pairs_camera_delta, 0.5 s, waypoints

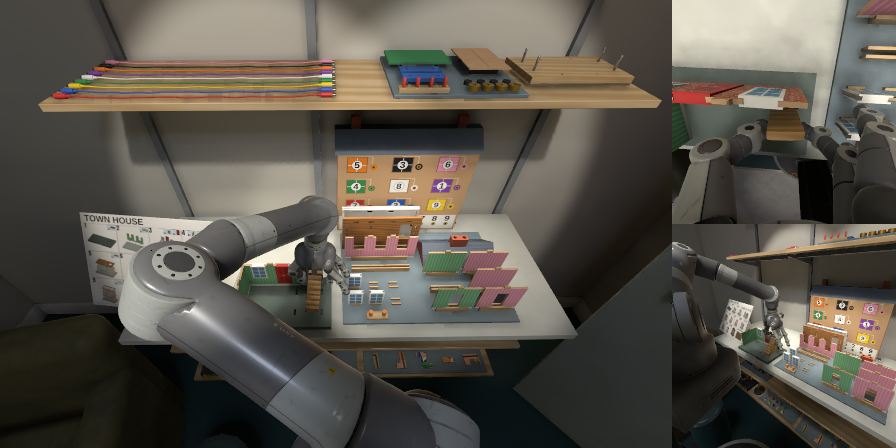R -65 169 950, -6 69 72, 100 4 5, 33, tips 0 -30 175, 30 98 175, 0 27 177, -30 95 176. Base. Camera 889, 0 -72 -70

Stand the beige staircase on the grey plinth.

position x=-7 y=+1 z=+7 rotation rx=-2.5 ry=+3.2 rz=-3.3 grip=-15 thumb thumb_x=+0 thumb_y=+23 thumb_z=-9 index index_x=+0 index_y=+0 index_z=+0 middle middle_x=+0 middle_y=-34 middle_z=-15 | base forward=+0 left=+0 turn_left=+0.0
